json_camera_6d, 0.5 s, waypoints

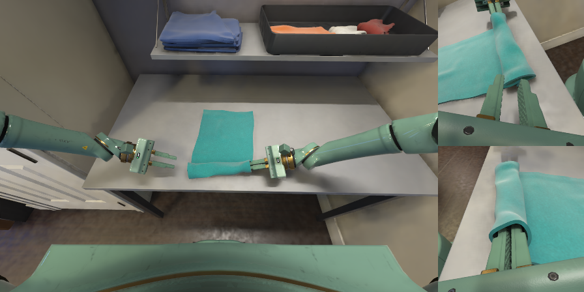R 109 75 586, -91 20 35, -8 -94 32, 4. L -165 56 557, 91 25 32, -25 97 -4, 20. Base. Head 0 56. Camera 563, 0 -56 -83
{"right": {"position": [0.109, 0.075, 0.586], "rotation": [-0.396, -0.261, -0.881, -0.083, -0.945, 0.317], "gripper": 0.004}, "left": {"position": [-0.165, 0.056, 0.557], "rotation": [0.322, 0.048, -0.946, -0.254, 0.967, -0.037], "gripper": 0.020}, "base": [0.000, 0.000, 0.000], "head": [0.002, 0.979]}

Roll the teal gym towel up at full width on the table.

{"right": {"position": [0.115, 0.076, 0.587], "rotation": [-0.401, -0.251, -0.881, -0.089, -0.946, 0.311], "gripper": 0.019}, "left": {"position": [-0.166, 0.057, 0.557], "rotation": [0.322, 0.047, -0.946, -0.253, 0.967, -0.038], "gripper": 0.020}, "base": [0.000, 0.000, 0.000], "head": [0.004, 0.979]}
